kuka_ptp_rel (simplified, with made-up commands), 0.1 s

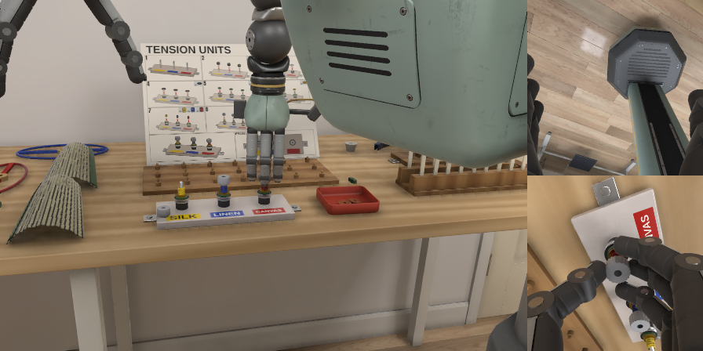R joints 97 26 -111 109 -71 1 29, 469 -104 71, -1 1 -100, -79 62 1, 16, tips 0 -15 144, 23 8 144, 0 18 147, -23 6 144. L joints 147 53 -123 140 -75 32 -99, 360 244 283, 0 0 -100, 0 -100 0, 126, tips 0 76 145, 23 -74 147, 0 -74 147, -23 -74 147. Torso joints 710. Base. Camera -178 380 356, 76 -56 -34, -59 -81 2

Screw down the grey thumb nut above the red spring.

R: PTP_REL {A1 -0.71, A2 0.26, A3 0.80, A4 -0.13, A5 -0.69, A6 -0.40, A7 11.94}
R: GRIP(1.2)
L: PTP_REL {A1 -0.09, A2 -0.07, A3 0.00, A4 -0.03, A5 0.05, A6 -0.07, A7 0.04}
